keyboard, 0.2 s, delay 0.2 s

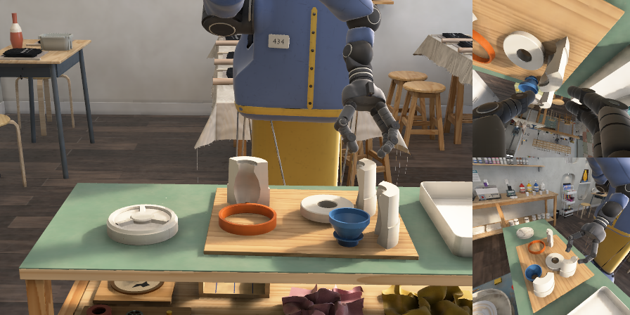R 324 494 1569, 3 73 -68, 97 15 20, 58, tips 0 -41 176, 15 39 178, -15 39 178. Camera 664, 0 32 95, 100 -1 0

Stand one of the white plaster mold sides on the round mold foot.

> a1 f18 e1 l1 x14 thumb 0 3 0 index 0 -3 0 middle 0 -3 0
